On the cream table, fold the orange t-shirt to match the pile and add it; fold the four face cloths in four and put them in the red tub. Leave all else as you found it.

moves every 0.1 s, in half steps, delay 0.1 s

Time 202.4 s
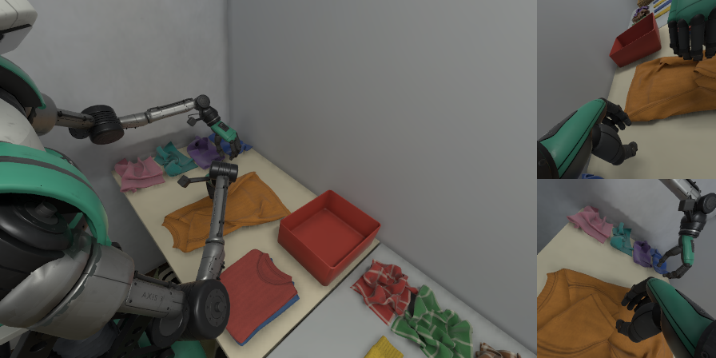C539 R470649405500600500466500594026t515527625i521568625m504567625r488568622l472570610e479615300 L469647467500600500405500532030t515475624i521431625m504430626r487430622l472428609e382599427

R566494480500508500500t500497500i500502500m500502500r500502500l501502500
R559496484499506498500
R546496488499504498500
R531498491500504500500
R515498495
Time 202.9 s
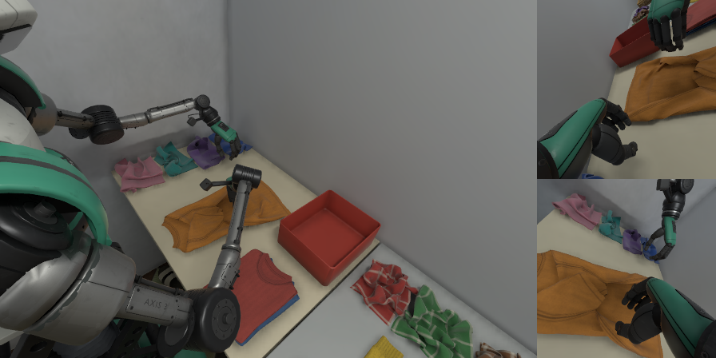C539 R485648401500600500471500596031t515524625i521570625m504569626r488570622l473572610e483613297 L469647467500600500405500532030t515475624i521431625m504430626r487430622l472428609e382599427

hold
hold
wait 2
Re496508502 L500498500
R500498500e499516503 Le499514503
Re504522504 L500496500e498522505
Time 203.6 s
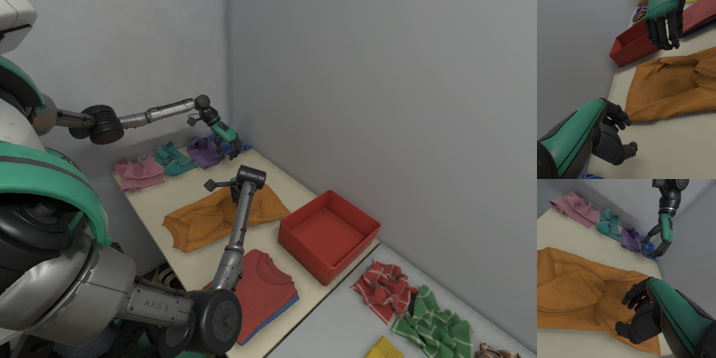C539 R486648401500600500472500596031t515524625i521570625m504569626r488570622l473572610e483614297 L469647467500600500405500532030t515475624i521431625m504430626r487430622l472428609e381600427

Re512526505 Le496528509
R500496500e513532507 Le495532512
Re515536508 Le496538513
Re516538510 Le496540513
Re517540512 Le496540515
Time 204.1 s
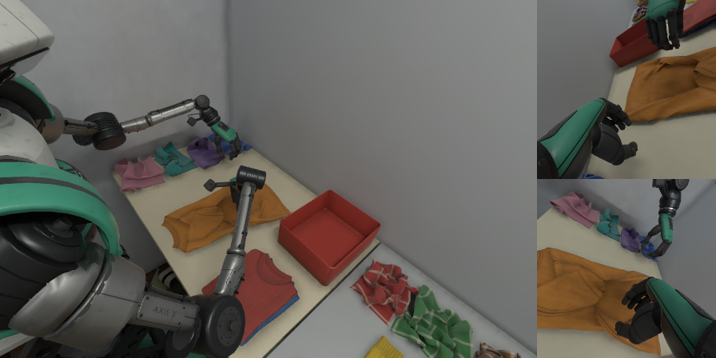C539 R486648400500600500472500596031t515524625i521570625m504569626r488570622l473572610e486622298 L469647467500600500405500532030t515475624i521431625m504430626r487430622l472428609e380608430

Re515540513 Le497538517
R499498503e515536513 Le499536516
Re515534513 L499498498e500534513
R500498500e513530512 Le501530511
R499500498e509524509 L500502500e503524510
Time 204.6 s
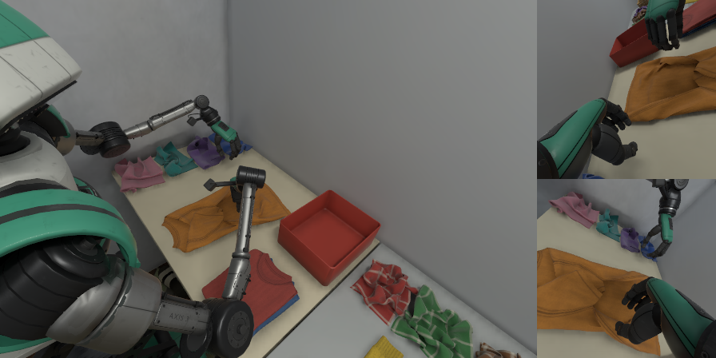C539 R486648401500600500472500596031t515524625i521570625m504569626r488570622l473572610e490632301 L469647467500600500405500532030t515475624i521431625m504430626r487430622l472428609e379617433

R500500500e508516507 Le504516507
Re504510504
hold
hold
hold
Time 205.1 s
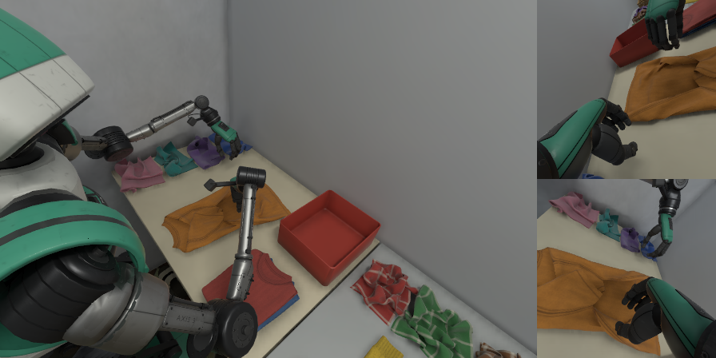C539 R486648401500600500472500596031t515524625i521570625m504569626r488570622l473572610e491634302 L469647467500600500405500532030t515475624i521431625m504430626r487430622l472428609e380620434

hold
R505502502500502500500 L502502499t500501500r500499500l500499500
R513502504500506500500 L506502499
R526502507501510497500 L512502501500498500500
R536502509501514497500 L519504502i500499500
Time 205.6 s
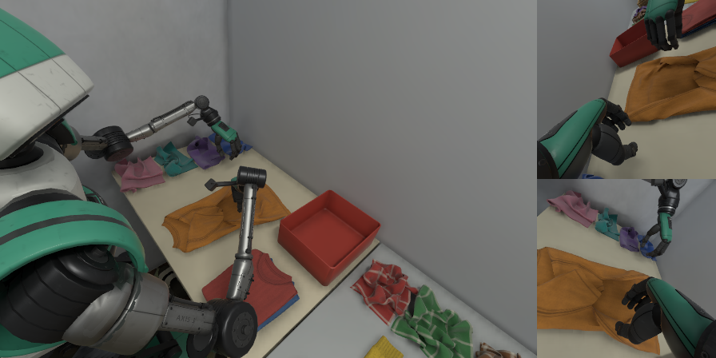C539 R487648401500600500475500597031t515524625i521570625m504569626r488570622l473572610e491634303 L470647467500600500405500532031t514476624i521431625m504430626r487429622l472427609e381620434

R548502512501520497500 L523506502500496500500
R555502515501524497500 L528506502t501501500i500499500m500499500l500499500
R561504519502526495500 L530508503500496500500
R563504520501526493500 L531508505500496500500i500499500r500499500
R566506521499528494500 L533508504500496500500t500501500
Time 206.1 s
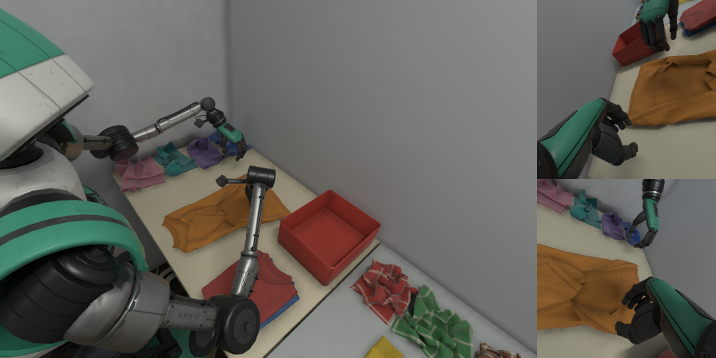C539 R501649405503600500493500600031t515524625i521570625m504569626r488570622l473572610e492632305 L476649468500600500404500529033t515477624i521429625m504429626r487429622l472427609e387618433

R564506522500528496500 L533508504500496500500
R559506520500528496500 L533510504500496500500
R556506519502526495500 L530510503500496500500
R549506518501522493500 L528510502
R540508518500520496500 L523512502502498499500
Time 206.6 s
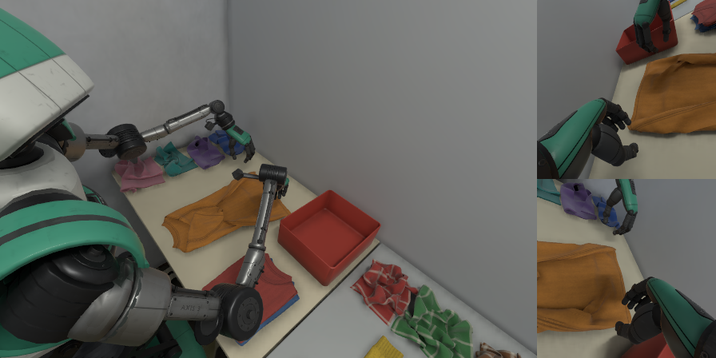C539 R516651410507600499517500599031t515524625i521570625m504569626r488570622l473572610e493630310 L485651469500600499404500526034t515478624i521429625m504429626r487428622l472427609e395615432

R533512517500518496500 L521516501502498499500
R529520514500516496500 L519518502499496498500
R525528514498514496500 L518524500498498496500
R523534515498514496500 L518528500500498496500
R522534513500514496500 L516530501500498496500
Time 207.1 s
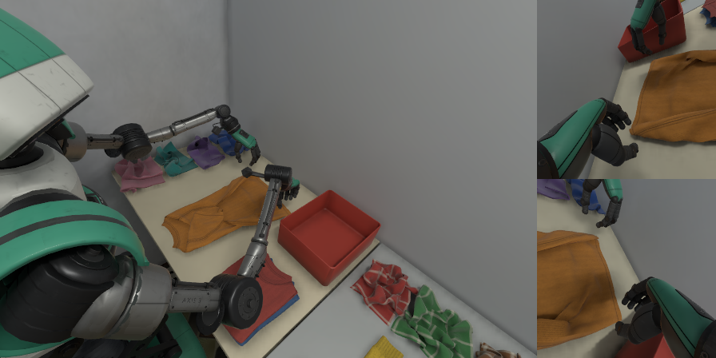C539 R525655414509600497531501595031t515524625i521570625m504569626r488570622l473572610e492629315 L490656469501600499403501525034t515478624i521429625m504429626r487428622l472427609e399615430

R519534511500512496500 L513528500500498496500
R513528507499508498500 L509520500500500496500
R509518504499504498500 L506514499500500496500
R505508502
hold
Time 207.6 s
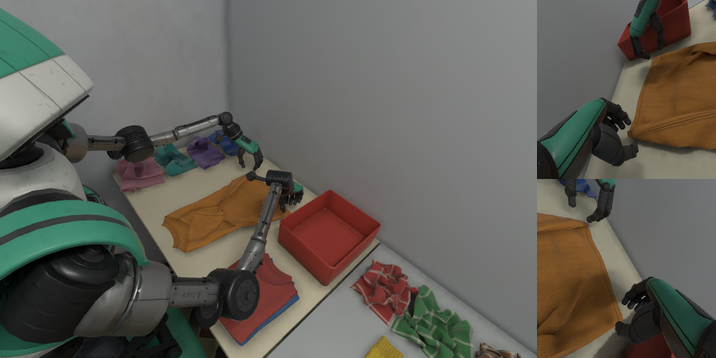C539 R529662416511599495538501593031t515524625i521570625m504569626r488570622l473572610e491629317 L493661469504600499403505524034t515478624i521429625m504429626r487428622l472427609e401615429

L500500500
hold
hold
R500502500500502500500 L501502497
R501506502 L501506497
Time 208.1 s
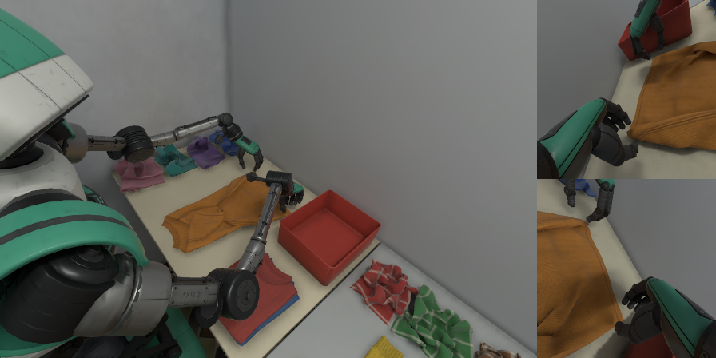C539 R529662417511599495538500592031t515524625i521570625m504569626r488570622l473572610e491629317 L493662469505600499403505524034t515478624i521429625m504429626r487428622l472427609e401616429

R501512502501500502500 L501514497
R501516502501500502500 L502518499501500502500
R500518500 L504520498
R500516500 L504518498
R502514499501500502500 L503516496
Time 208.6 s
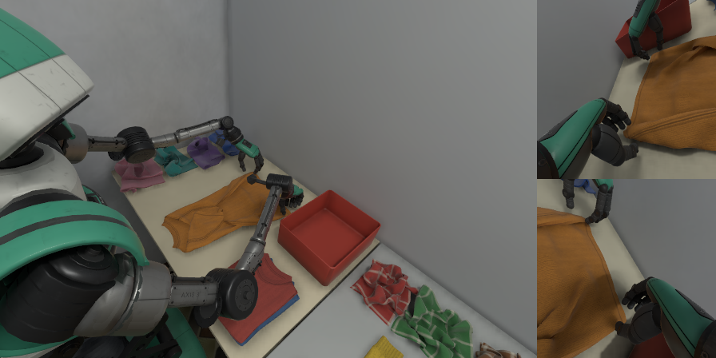C539 R529666417510599495539500592031t515524625i521570625m504569626r488570622l473572610e490630317 L494666469504600499403504524034t515478624i521429625m504429626r487428622l472427609e402616428

R502510499 L501512497501500502500
hold
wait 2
R500500500 L500500500
R500502500 L500504500
R500504500 L500504500
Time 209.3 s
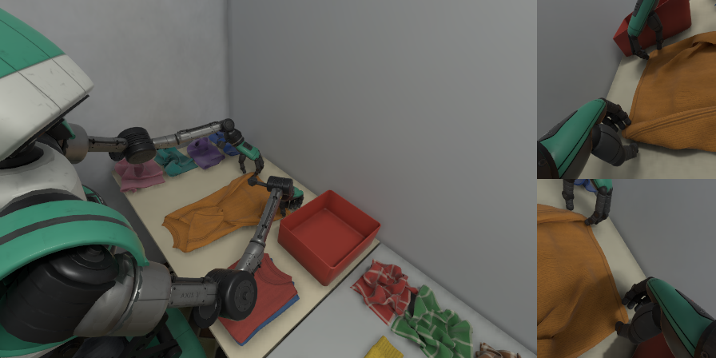C539 R529668417509599496539500592031t515524625i521570625m504569626r488570622l473572610e490630317 L494668468503600499403503524034t515478624i521429625m504429626r487428622l472427609e403616427

R500504500 L500504500
R500504500 L500504500
R500504500 L500504500
R499506498 L500504500
R499506498 L500504500
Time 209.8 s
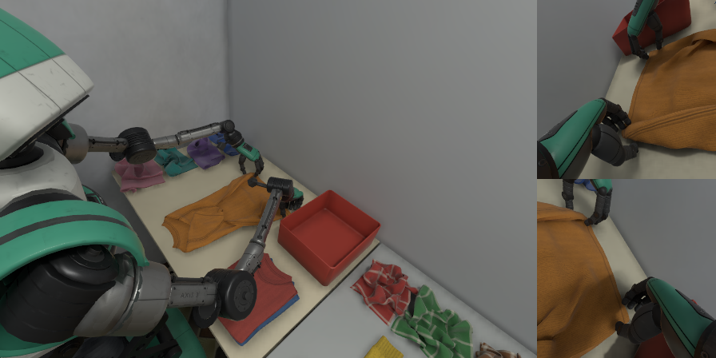C539 R529669417509599496539500592031t515524625i521570625m504569626r488570622l473572610e490630317 L494669468503600499403503524034t515478624i521429625m504429626r487428622l472427609e403616427

R502506499 L499506498
R502506499
Rt501500500 L500506500
L501506502
L500506500
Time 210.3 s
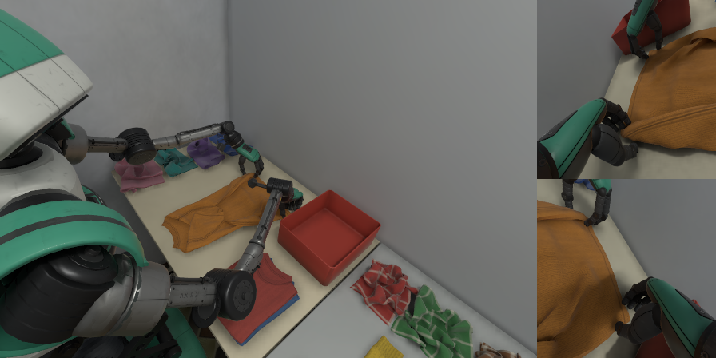C539 R529669417510599496539500592031t515524624i521570625m504569626r488570622l473572610e489630317 L494670468503600499403503524034t516478624i521429625m504429626r487428622l472427609e404616427

Ri501500501
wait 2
Lt499500500
Rt500503500i500498500m500498500r500498500l500498500 Lt499498500i500502500m500502500r500502500l500502500
R499506498t500507499i500495499m500498499r500493500l500493500 Lt500496500r500506500l500506500
Rt501514497i499491498m500496499r500493500 Lt501490498i500505499m500503499
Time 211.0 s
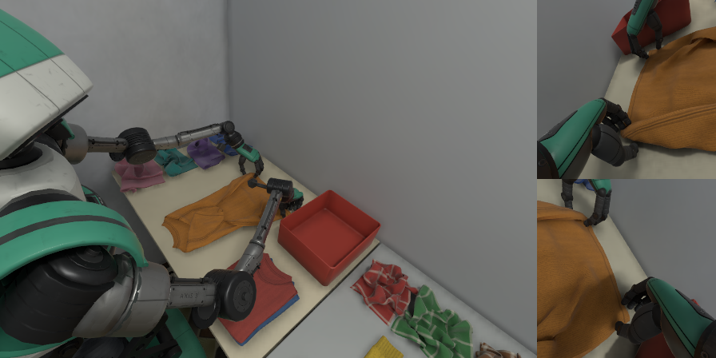C539 R529669417510599496539500592027t515526624i521568626m504568625r488568622l473569610e489630317 L494670468503600500403503524032t515478624i521430625m504430626r487430622l472429609e404616427

R500506496t502519494i499488497m500494498r500494500l500494499 Lt501484496i500507498m500505498r500505500l500505500
L503506501t501486497r500503500
R500504496t501509497m500496499r500497500l500497500 Lt501487497i500506499m500505499l500502500
R498504496i500497500 L502502499i499505499r500502500l500502500
R498504496i500497499m500498500r500497500l500498500 Lt500494498i499505499m500503500r500503500l500503500
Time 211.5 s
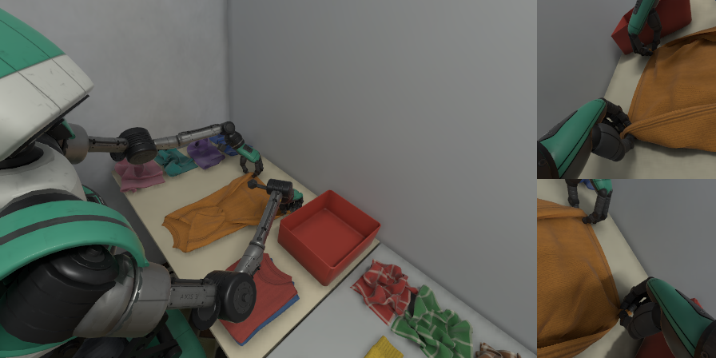C539 R529670416510599496539500592002t517543620i520558623m504562624r488561622l473562609e489631316 L494671468503600499403503524006t517459620i521439623m504437624r487436622l472434609e404616427

R498504496t500504499i500496499m500498500l500498500 L500504500t500496499i500504500m500503500r500504500l500503500
R500506496t500505499i500495499m500497500r500498500l500498500 L500504500i500504500m500503500l500503500
R500506496r500498500l500498500 Lt500496499m500503500r500502500
R500506496t500506499i500494499m500497500r500498500l500498500 L500506500t500495499i500505499m500504500r500502500l500503500
R498506496i500493498r500498500l500498500 Lr500503500
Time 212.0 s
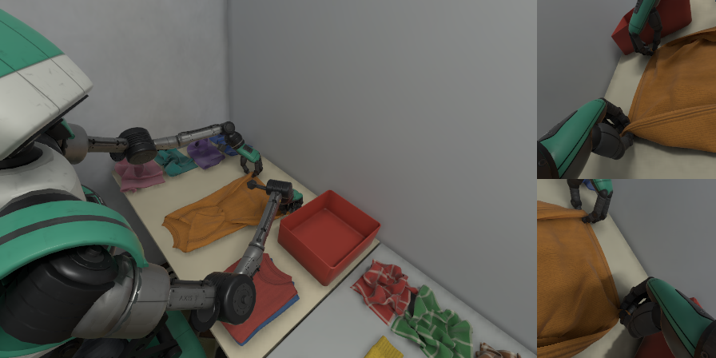C539 R529670416510599497539499592000t517543621i521557624m504559624r488557622l473559609e489631315 L494670468504600499403504524002t516457620i521441624m504440624r487440622l472439609e404615427

R498508496t500507498m500497500r500498500l500498500 L500506500t500494498i500505499
R498508496t500508497i500492497m500497499r500497500l500497500 L500506500t500493498i500506499m500503500r500502500l501502500
R499508494 Lr500502500
Ri499491497m500498499 L500506500t500492497m500504499l500502500
Lt501491497i500507498m500504499r500502500l500502500
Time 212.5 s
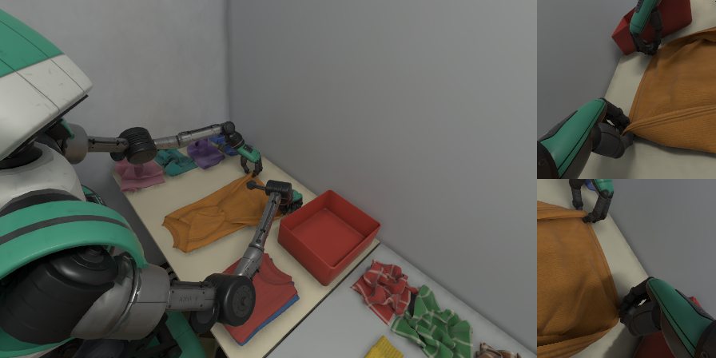C539 R529670415510599497539499592000t517544621i521557624m504556623r488554622l472556609e489631315 L494670468504600500403504524001t516458621i521442624m504441624r487444622l473442609e405615427

R499508498 L500506500
Rt500508497m500499500r500499500 Lm501504499
R501506497l500499500 Lt500490497r500501500l500501500
Lt500490496i499508497
Ri500490497 Lm500505498r500501500l500501500
Rm500499500 Ll500501500
Rt501509497
Rr500499500 Lr500501500
Ri499490497m500499500l500499500
hold
R502508499t500510496i499489497m500499500r500499500 L500504500
R505506502i500489496m500499500l500499500 L500502500
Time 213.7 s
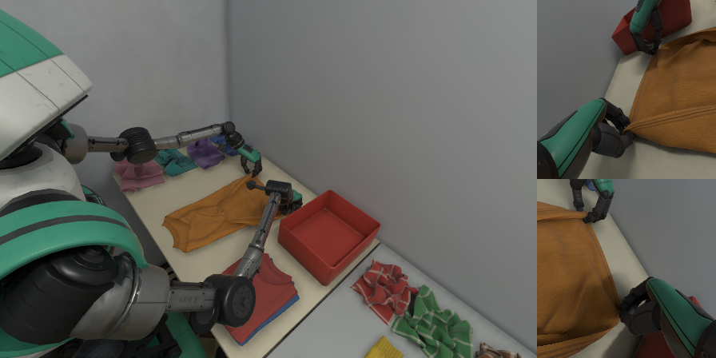C539 R528669415510599497539499592000t516544622i520557625m504554623r488552622l472554609e489631315 L495670468504600499403504524000t516458622i521442625m504443624r487447622l472445609e405615427

R509504504r500499500l500499500 L501498502
R513502507t501511496m500499500r500499500 L503494501499498503500
R513498509l500499500 L505488502
R514496511m500499500 L505484502500498504500
R512494510t501511495i499489496r500499500 L503482501
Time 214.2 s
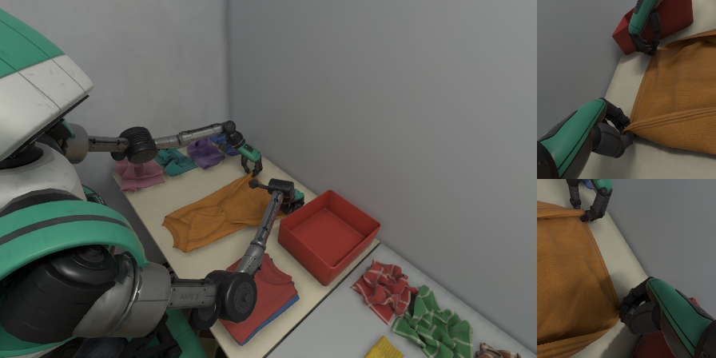C539 R531669417509599496539500592000t516544622i522556625m504552623r488551622l472553609e490629317 L495669468502600499403502523000t516458622i521442625m504443624r487447622l472445609e406614427

R511494508t500506498i499492497m500500501 L502482499502498504500
R507496505t500501500i499494499m500502501 L504482498502498504500
Rl500499500 L504482496504498503500
R501502502t500502499m500501500 L506482490506498504500
Ri499494498m500499500r500499500 L507482487511498504500
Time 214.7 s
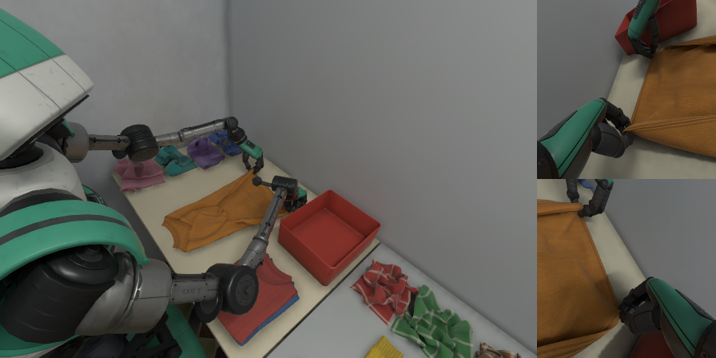C539 R533668418509599496539500592000t515543623i521555626m504554624r488550622l472552609e490628319 L496665468499600501402499521000t516458622i521442625m504443624r487447622l472445609e405614427

R500502500t501504499 L512482483513498503500m500504499
R500502500 L513484482514498502500
R500504500 L513486480517498503500
Rl500499500 L513490480517498503500t501489496i500509497
R500502500i500496499 L513496478517498503500
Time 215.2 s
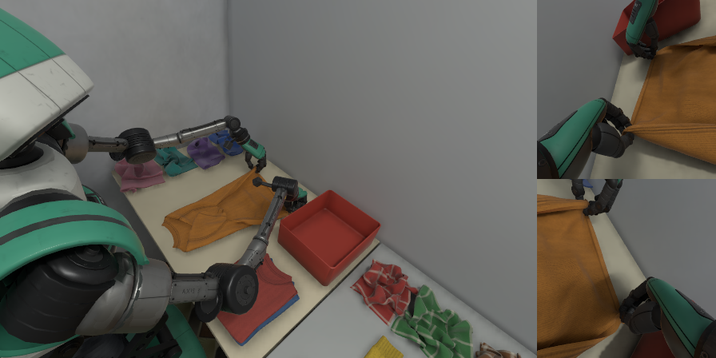C539 R533669418509599496539500592000t515543623i520552625m504553625r488549622l472551609e490628319 L499660464496599514402494519000t516458622i521442625m504443625r487447622l472445609e403617427

R500502500t501504499r500499500 L515502477517500503500
L516508474519500502500l500501500
Rt502506498i500495498m500498500 L517514471519500502500i499509497m500505498
Rt502508497i500494497m500498499l501499500 L517516471519498502500
Rt502510496i499493497m500497499 L516516474518498505500r500501500
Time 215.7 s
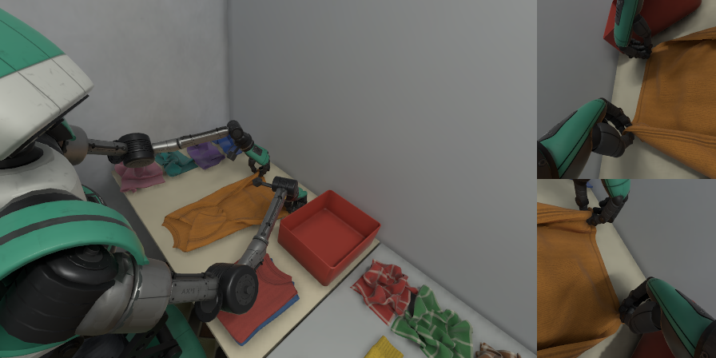C539 R533669418510599496539500592000t514543623i521552625m504552625r488548622l472550609e490628319 L502662458494596529402489517000t517458622i521442625m504444625r487447622l472445609e403620424

Rt502512496i499492497 L513514478515500504500
Rt502506498i499495498m500499499 L512510483512500501500
R500502500t502507498i500494498 L506508490507500501500
Rt503509496i500493497m501498499r500499500
Rt503511495i499492497
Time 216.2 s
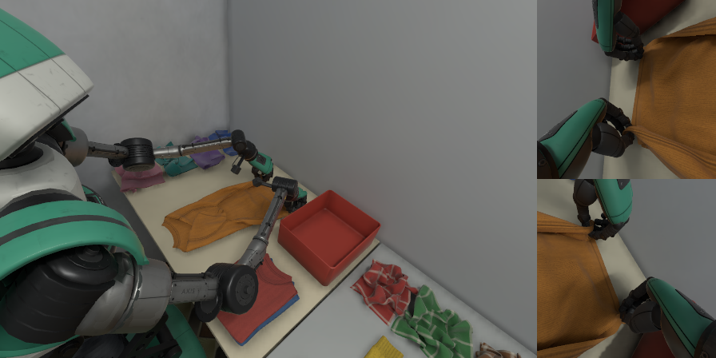C539 R533669419510599496539500592000t514544623i521552625m504552624r488548622l473550609e490628319 L505665454492592539402486515000t517458622i521442625m504444625r487448622l472445609e404621422

Rt503513495i499491497m500497499 L500500500
Rt503513495
Ri499490496
L500500500499500498500
Rt503513495m501497499
L500500500496500497500t500493498i499507498m500502499r500498500l500498500
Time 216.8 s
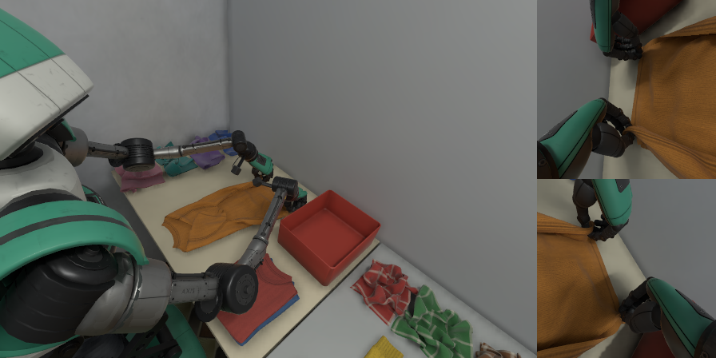C539 R533669419509599496539500592000t514545623i521551625m504552624r488547622l473550609e490628319 L505665454493592538402486515000t517458622i521442625m504444625r487448622l472445609e404622422

L500500500496500497500t499502501i500501500m500498500r500494500l500494500
Rm500496498l500499500 L500500500494500496500t499511502i500495500m500493500r500489500l500492500
L500500500493498495500t499509502i500497500m500496500r500493500
Rt503514494 L500500500492498493500t499513501i500492500m500492500r500491500l500493500
L500500500492500493500t500504500i500498500m500498500r500498500l500496500
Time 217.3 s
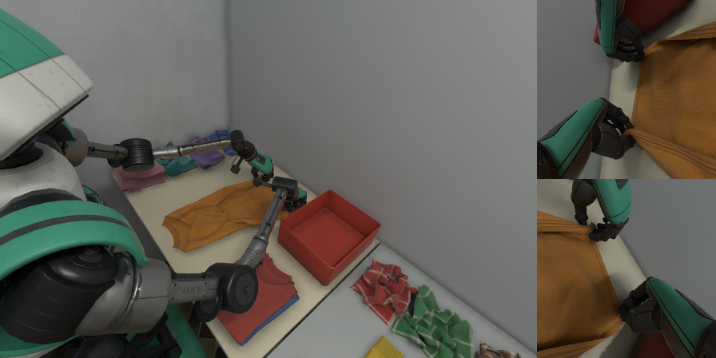C539 R533669419509599496539500592000t514545623i521551625m504551624r488547622l473549609e490628319 L505665454496594534402490515013t515467624i521439625m504439625r487438622l472438609e403622422

L502500499491500491500t500507500i500493500m500493500r500493500l500492500
L502502499489500492500
L503504496487500487500
L504504496483500484500
L504506491482500482500
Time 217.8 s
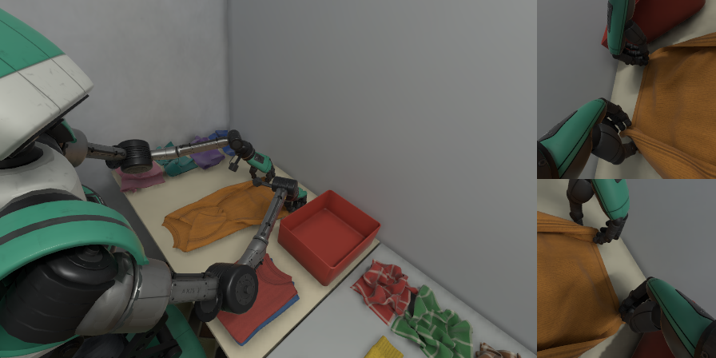C539 R533669419509599496539500592000t513545623i521551625m504551624r488547622l473549609e490628319 L506666453504597525401501515029t515475624i521431625m504431625r487431622l472429609e400624422

L509506487483500484500
L513504485
L517502480
L520500477
L519500475
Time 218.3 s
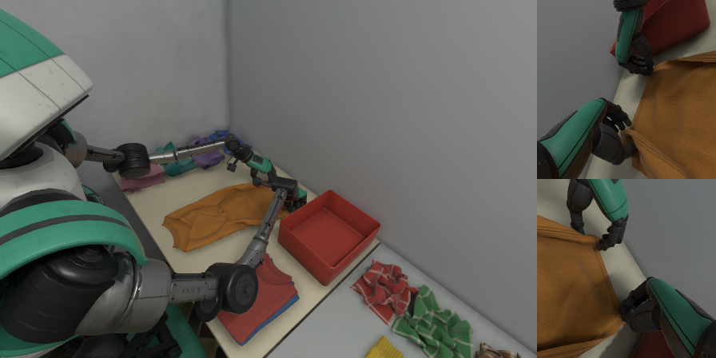C539 R533669419509599496539500592000t513545623i521551625m504551624r488547622l473549609e490628319 L509667449513598516402510515029t515475624i521431625m504431625r487431622l472429609e401626420

L517500476
L518500478
L513502482
L507500487
L498492492498502501500
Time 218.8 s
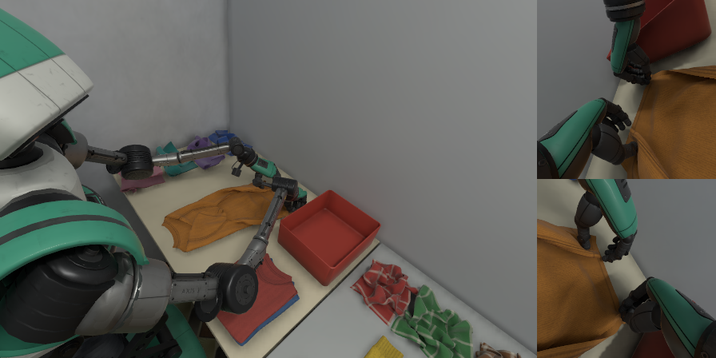C539 R533669419509599496539500592000t513545623i521551625m504551624r488547622l473549609e490628319 L513667444513598516402510515029t515475624i521431625m504431625r487431622l472429609e403626418

L488480499497504504500
L479466506495504507500
L470456508494506510500
L462450510493508513500
L458450510493508513500
